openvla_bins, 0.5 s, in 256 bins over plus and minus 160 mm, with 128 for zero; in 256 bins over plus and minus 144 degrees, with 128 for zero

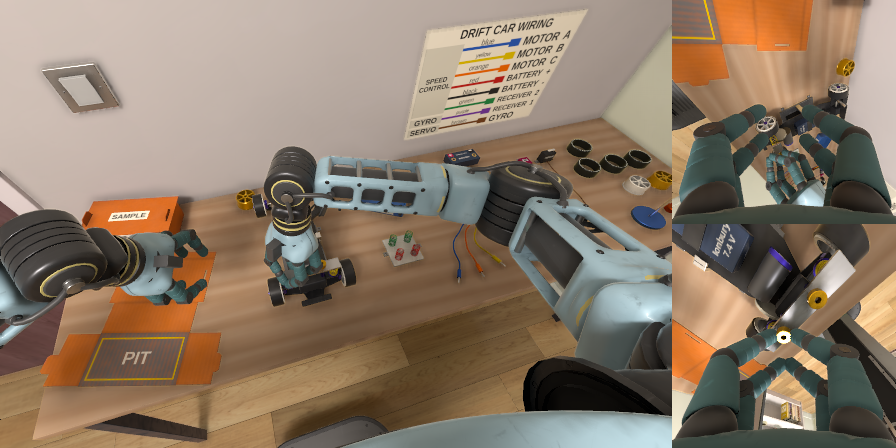R -82 94 582, -10 71 70, 82 45 -34, 10, tips 19 -13 131, 19 13 131, -19 7 131, -19 -4 130. L -241 73 514, 14 19 97, -4 -98 20, 36, tips 19 26 131, 19 -26 131, -19 -26 131, -19 26 131. Base. Head -17 53. Camera 656, 0 -60 -80

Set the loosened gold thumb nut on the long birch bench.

142 127 128 128 96 86 0 128 128 128 128 128 128 128 128 128 128 128 128 128 128 128 128 128 128 82 128 128 128 128 128 128 128 128 128 128 128 128 128 128 128 128 128
